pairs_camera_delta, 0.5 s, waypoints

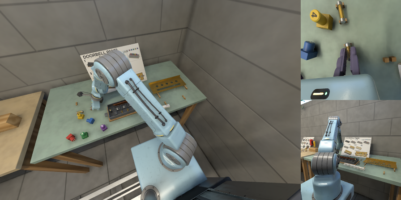R -408 45 713, -54 66 52, -37 -74 56, 10. Base. Camera 613, 0 -61 -79

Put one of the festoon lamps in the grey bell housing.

position x=+28 y=-34 z=-50 rotation rx=+0.1 ry=+0.4 rz=-0.2 grip=-10 | base forward=+0 left=+0 turn_left=+0.0
